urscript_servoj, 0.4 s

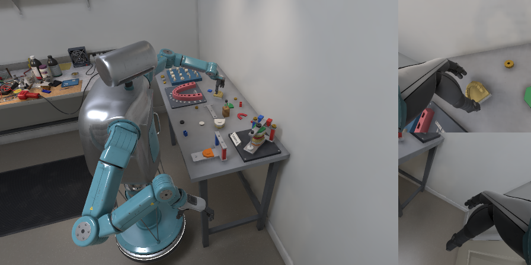R joints -26 47 44 144 58 -86 18, 318 -395 112, -9 0 -100, 100 0 -9, 96, tips 15 -12 123, 21 106 124, 4 106 125. L joints 88 71 -97 78 52 -63 83, 526 600 62, 0 0 -100, -47 -88 0, 79, tips 15 0 125, 24 -94 125, 7 -94 125. Torso joints 269. Base. Camera 341 -912 963, 2 76 -65, 100 -5 -4
servoj([-0.4524, 0.8237, 0.7617, 2.5112, 1.0078, -1.5095, 0.3223]) # right
rq_move(0) # right
set_thumb([0.015, -0.012, 0.123]) # right
set_index([0.021, 0.106, 0.124]) # right
set_middle([0.004, 0.106, 0.125]) # right
servoj([1.5371, 1.2477, -1.6875, 1.3576, 0.8996, -1.1016, 1.4548]) # left
rq_move(44) # left
set_thumb([0.015, 0.000, 0.125]) # left
set_index([0.024, -0.094, 0.125]) # left
set_middle([0.007, -0.094, 0.125]) # left
set_torso([0.269])
set_base([0.000, 0.000, 0.0000])

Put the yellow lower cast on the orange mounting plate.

servoj([1.5074, 1.2391, -1.6918, 1.3429, 0.8898, -1.0707, 1.4710]) # left
rq_move(67) # left
set_thumb([0.015, -0.004, 0.125]) # left
set_index([0.024, -0.089, 0.125]) # left
set_middle([0.007, -0.089, 0.125]) # left
